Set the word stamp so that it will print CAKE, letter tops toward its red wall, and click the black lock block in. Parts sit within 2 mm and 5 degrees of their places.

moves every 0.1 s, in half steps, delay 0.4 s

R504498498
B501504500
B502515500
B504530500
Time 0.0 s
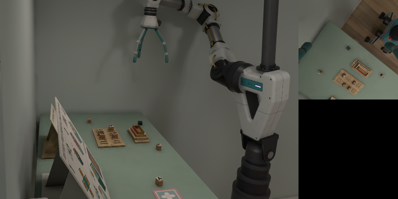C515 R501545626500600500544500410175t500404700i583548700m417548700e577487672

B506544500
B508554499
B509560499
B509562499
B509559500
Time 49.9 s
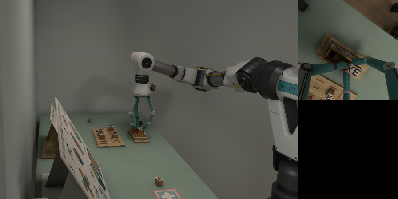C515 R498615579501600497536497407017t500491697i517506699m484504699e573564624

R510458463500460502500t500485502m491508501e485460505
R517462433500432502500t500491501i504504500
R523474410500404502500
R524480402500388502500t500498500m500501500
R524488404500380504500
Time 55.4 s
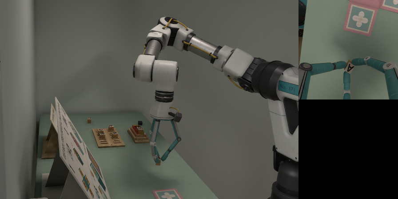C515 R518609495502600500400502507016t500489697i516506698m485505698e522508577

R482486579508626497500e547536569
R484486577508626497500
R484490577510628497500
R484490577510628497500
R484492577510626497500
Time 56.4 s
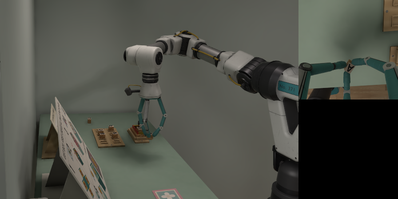C515 R509603531507600500538497592016t500489697i516506698m485505698e543521609

R484496583514626497500
R481498585516626498500
R481498587516626498500e532562519
R481500591516624498500
R480502594518620498500
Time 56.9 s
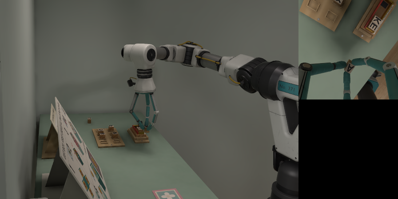C515 R505602548510600500597490523016t500489697i516506698m485505698e552534617

R481506593516612498500
R479510588516602498500
R482516581514586499500
R485524569512568499500
R494530544508542501500
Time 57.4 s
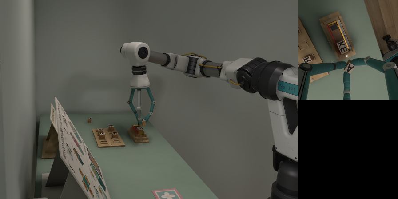C515 R500603568513599501576491436016t500489697i516506698m485505698e559548621

R498534520
R502524504
R502510498502500500500
hold
hold
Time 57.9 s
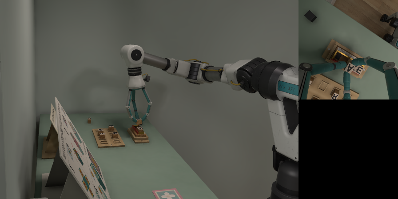C515 R497608583514599501532496405016t500489697i516506698m485505698e564556622

hold
hold
hold
hold
hold
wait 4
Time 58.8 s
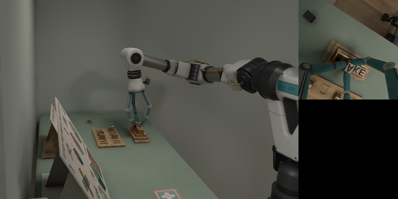C515 R497610583514599502531497405016t500489697i516506698m485505698e564557622

hold
R502498498
R502502496
R502508496500498500500
R500508496
R500508496
R500504496498498502500
R502502496
R504502496497500508500
R508504499497500514500e530534505
R510506499494500519500e545542509
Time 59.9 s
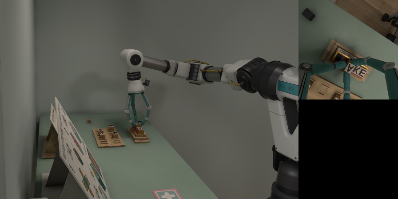C515 R496612583514599502532497405016t500489697i516506698m485505698e564556622

R512506499494500519500e547538509
R510504499496500516500e538528506
R506502499e520510504
Rt500499500i492499498m506500498e508500503
R502500498t500496501i496501499m503502499
